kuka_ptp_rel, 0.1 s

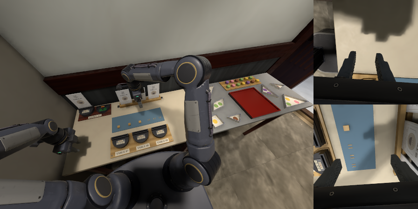R joints -22 45 9 80 -30 70 -47, 503 -25 187, 2 -8 -100, 100 -1 2, 92. L joints 22 8 -3 123 -26 43 -99, 318 362 127, 0 0 -100, 100 -2 0, 36. Torso joints 525. Base. Camera 44 -18 727, 58 -16 -80, -26 -97 0

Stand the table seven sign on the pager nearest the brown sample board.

R: PTP_REL {A1 1.78, A2 0.51, A3 -0.42, A4 -3.40, A5 -0.58, A6 1.60, A7 -3.51}
